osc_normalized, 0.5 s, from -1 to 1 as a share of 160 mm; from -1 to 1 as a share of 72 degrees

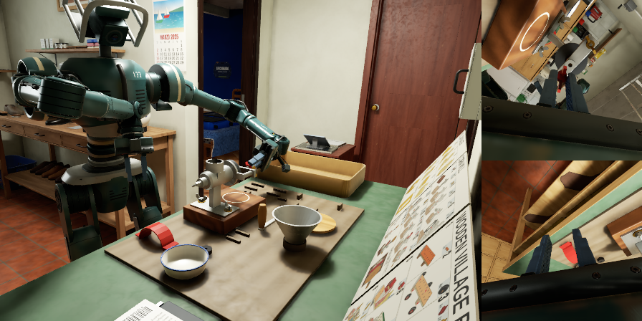R 259 -27 126, 34 -12 -93, 33 94 0, 33. L 430 299 143, 17 -97 -16, 46 -7 88, 14. Base. Camera 1147 -465 450, -68 68 -27, 70 71 3

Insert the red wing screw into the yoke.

[0.000, 0.000, 0.000, 0.000, 0.000, 0.000, 0.40, 0.055, -0.206, 0.039, -0.089, -0.100, -0.007, 0.83, 0.000, 0.000, 0.000]
